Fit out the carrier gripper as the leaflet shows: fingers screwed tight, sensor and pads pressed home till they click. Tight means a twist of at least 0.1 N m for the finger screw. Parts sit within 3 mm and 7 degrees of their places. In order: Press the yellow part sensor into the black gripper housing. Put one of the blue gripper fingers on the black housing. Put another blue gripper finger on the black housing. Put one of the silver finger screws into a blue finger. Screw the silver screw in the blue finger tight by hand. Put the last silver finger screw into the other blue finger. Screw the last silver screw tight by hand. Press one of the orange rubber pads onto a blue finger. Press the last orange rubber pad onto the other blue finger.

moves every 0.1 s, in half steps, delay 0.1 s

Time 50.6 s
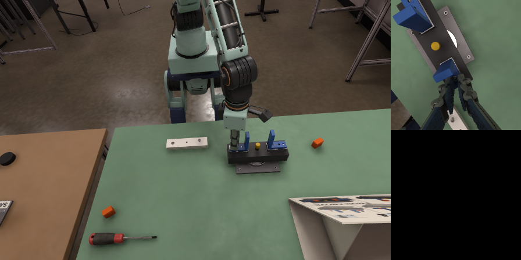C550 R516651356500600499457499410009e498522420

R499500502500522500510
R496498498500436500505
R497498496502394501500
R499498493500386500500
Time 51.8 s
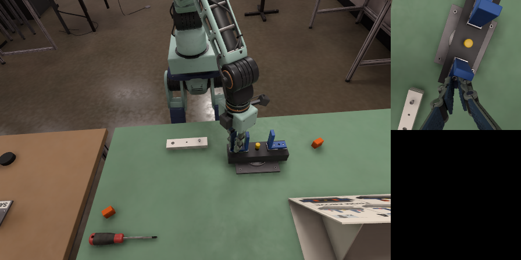C550 R516651355500600500541500409010e491523417

R500504509500618500500
R501504507500618500500
R503504508503618499500
R504504506503608499500
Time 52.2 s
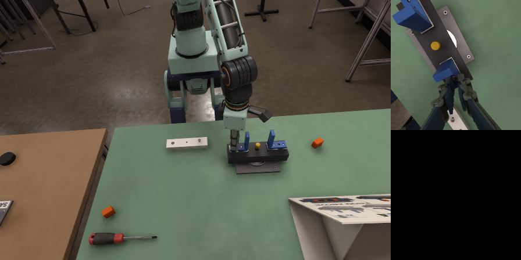C550 R516651356500600499466499406009e496522419

R503504504502568501500
R501504503500526500500
hold
hold
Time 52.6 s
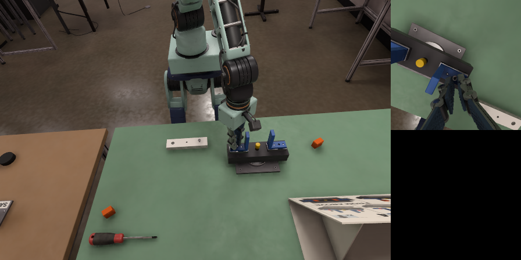C550 R516651357500600500424500435009e500522420

R498500499502454501515
R496498495502406501506
R496498494500388500500e473502491
R498498495500386500500
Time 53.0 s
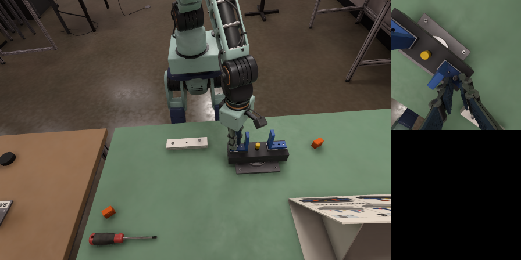C550 R516650356500600500451500413016e497522419

R501500494500384500500
R500502491500384500500
R502504492498386499500
R505504496498404499485
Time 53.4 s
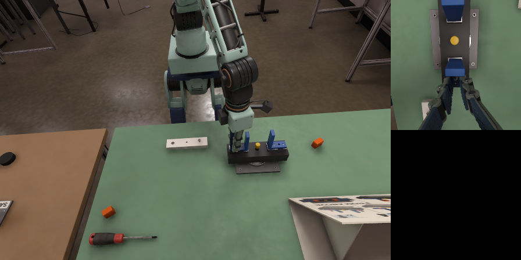C550 R516650355500600500545500411016e489524416

R500504500500482500500
R498504504500568500500
R496504507500608500500
R498504508500616500500
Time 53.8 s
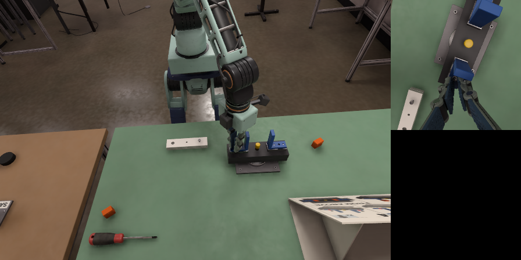C550 R516651355500600500550500413010e489524416

R498504508502620501500
R501504507503620499500
R503504508501618498500
R504502506500602500514
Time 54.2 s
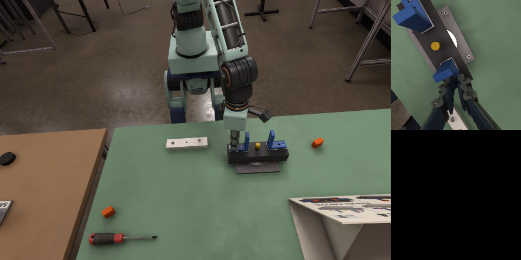C550 R516651356500600500466500406009e496522419

R501500503502522501510
R496498498502434501505e488502496
R495498493500396500500
R499498493500386500500
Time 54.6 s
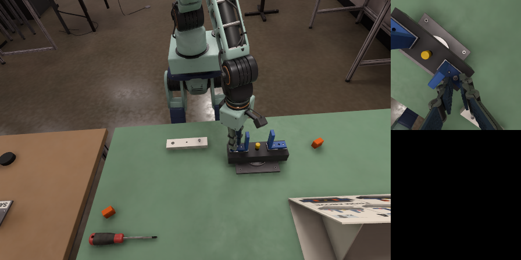C550 R516650356500600500451500413015e498522420

R499500493500384500500
R499502493500386500500
R504504493500386500500
R503504495500402500485
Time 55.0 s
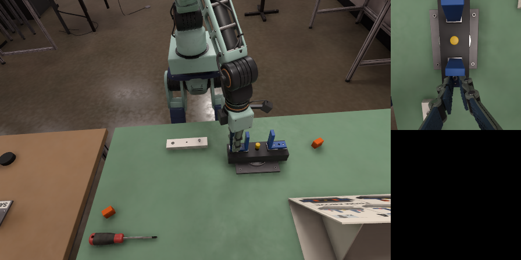C550 R516650355500600500545500411015e489524416

R500504500500482500500
R498504504498568499500
R498504508500608500500
R498504508500618500500
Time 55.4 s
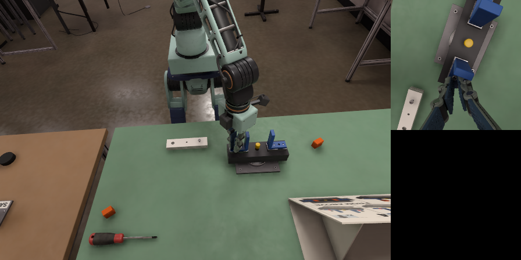C550 R516651354500600500550500414010e489524416

R500504509500620500500
R503504508500618500500
R504504506503616499500
R504502505501600498514
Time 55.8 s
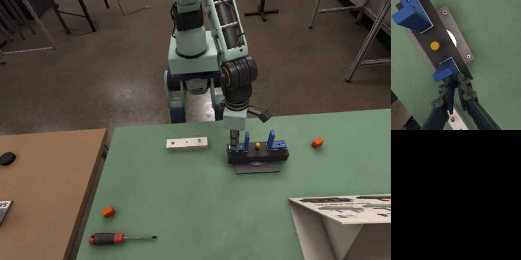C550 R516651356500600499456499410009e498522420

R502500501500520500510
R497498496500434500505e488500496
R495498493502394501500
R498498495500386500500
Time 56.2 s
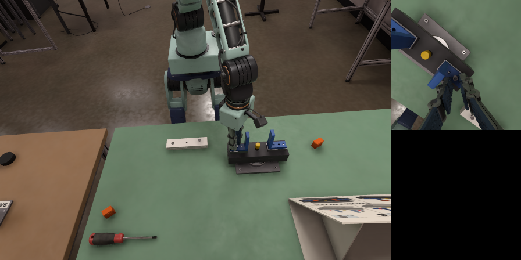C550 R516650356500600500460500408015e496522419

R501500494500386500500
R502502492500386500500
R504504493500384500500
R503504495500400500485
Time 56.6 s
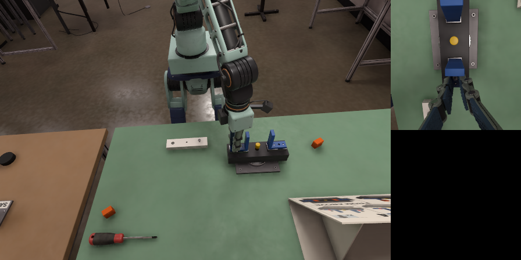C550 R516650355500600500534500406015e491523417

R498504499498482499500
R498504504498568499500
R498504508500608500500
R500504509500618500500
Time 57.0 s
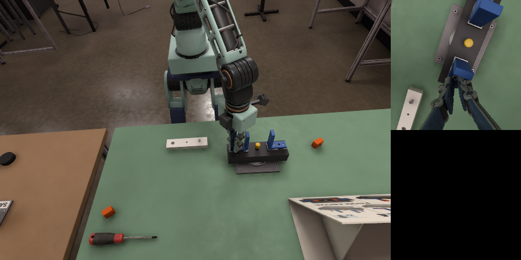C550 R516651355500600499541499409010e491523417

R500504509501618498500
R503504508503618499500
R504504506502618501500
R504504505502608501500
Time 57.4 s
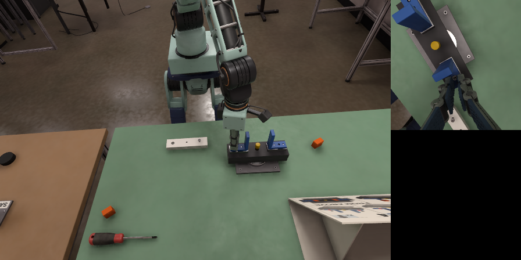C550 R516651356500600500456500410009e498522420

R503504504500568500500
R502504501500526500500
hold
hold
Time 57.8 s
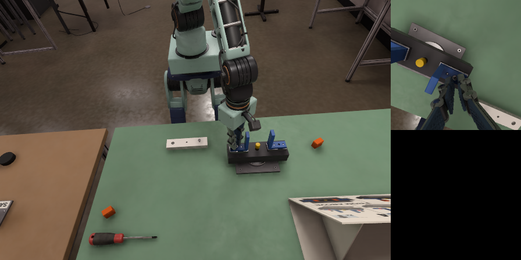C550 R516651357500600500424500435009e501522421

R499500497500452500515
R497498496500404500506
R496496494500386500500e473500491
R497498492500386500500
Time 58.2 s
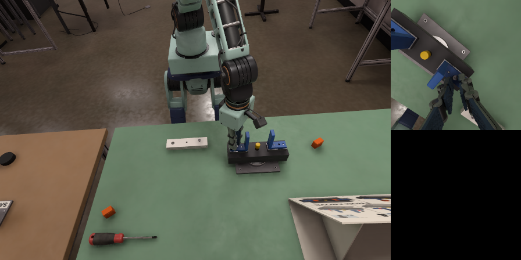C550 R516650357500600500451500413016e497522420

R501500494500386500500
R501502494500386500500
R502504492498384499500
R504506493498400499485
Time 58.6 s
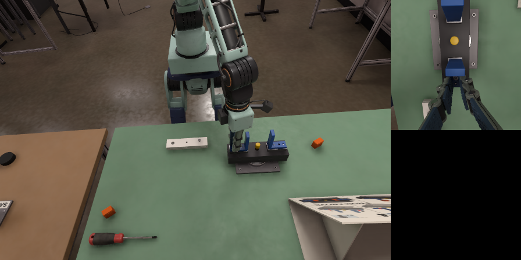C550 R516650355500600500545500411015e489524416

R500504500500482500500
R498504504500568500500
R496504507500610500500
R498504508500618500500
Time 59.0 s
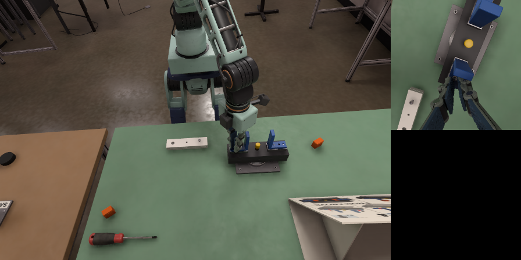C550 R516651355500600499541499409010e491523417

R498504508502618501500
R501504507503618499500
R503504508501618498500
R504502506502600501514
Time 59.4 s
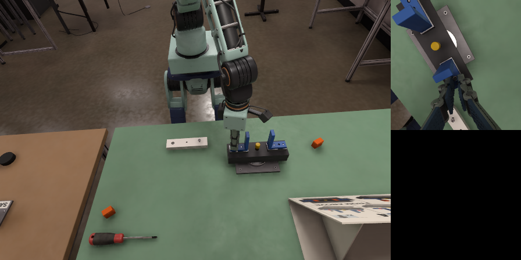C550 R516651356500600500465500406009e496522419

R499500502502520501510
R496498498500432500504e487500495
R496498495500392500500
R499498493500386500500
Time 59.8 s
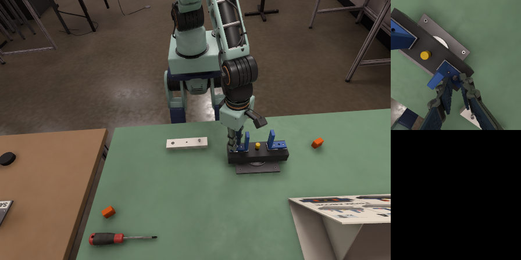C550 R516650356500600500451500413015e498522420

R499500493500386500500
R501502494500386500500
R504504493500388500500
R504504493500400500485
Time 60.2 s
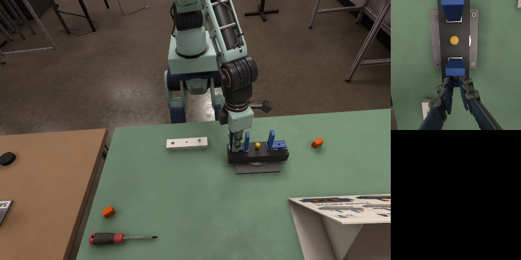C550 R516650355500600500534500406015e491523417

R499504497500480500500
R498504504498568499500
R496504507500608500500
R498504508500618500500
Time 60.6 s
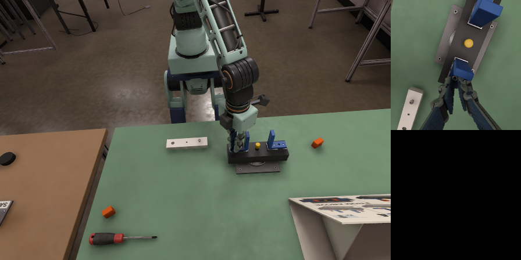C550 R516651355500600500541499409010e491523417

R500504509500618500500
R501504507500618500500
R503504508502616501500
R504502506502600501514
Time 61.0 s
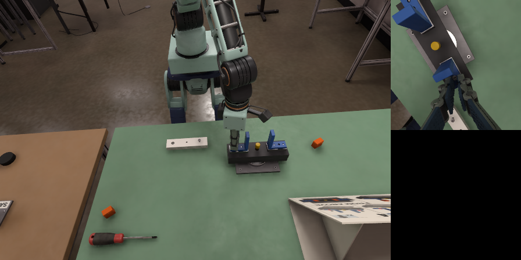C550 R516651356500600499456499410009e498522420

R501500503500522500510e513500505
R497498496500436500503
R496498494500394500500
R497498492500386500500
